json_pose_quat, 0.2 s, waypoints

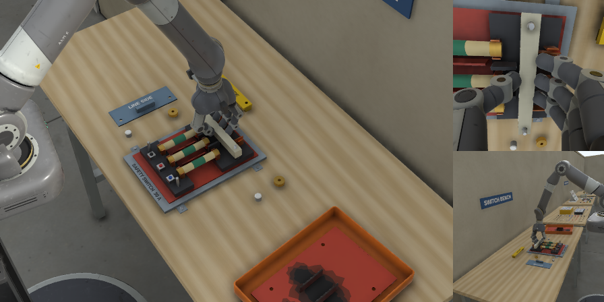R 595 100 934, 8 9 -99, 98 16 10, 16, tips 0 -22 176, 30 18 178, 0 17 178, -30 17 178. Base. Camera 136 -1093 2293, 25 61 -75, 91 -42 -4
{"arm": {"position": [0.595, 0.100, 0.934], "rotation": [0.003, 0.643, 0.763, 0.062], "gripper": 0.016, "thumb": [0.000, -0.022, 0.176], "index": [0.030, 0.018, 0.178], "middle": [0.000, 0.017, 0.178], "ring": [-0.030, 0.017, 0.178]}, "base": [0.000, 0.000, 0.000]}

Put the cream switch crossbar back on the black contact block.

{"arm": {"position": [0.595, 0.100, 0.930], "rotation": [0.004, 0.644, 0.763, 0.062], "gripper": 0.001, "thumb": [0.000, 0.001, 0.166], "index": [0.030, 0.006, 0.174], "middle": [0.000, 0.005, 0.173], "ring": [-0.030, 0.006, 0.174]}}
